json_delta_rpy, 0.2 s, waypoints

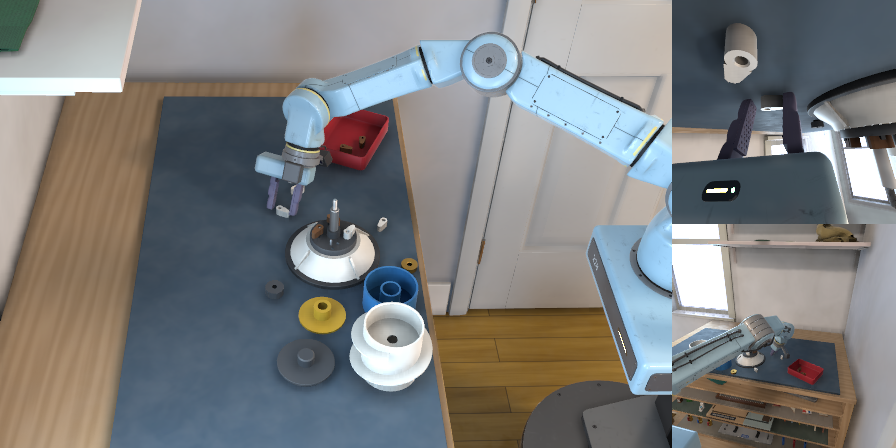R 729 -180 27, 18 41 -89, -93 37 -2, 33. Base. Camera 732 1052 1158, -5 -72 -69, -100 4 4

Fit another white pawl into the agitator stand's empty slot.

{"arm": {"position": {"x": -0.3, "y": 0.7, "z": 0.1}, "rotation": {"roll": -0.5, "pitch": 0.2, "yaw": -0.2}, "grip": 0.55}, "base": {"forward": -0.1, "left": 0.0, "turn_left": 0.0}}
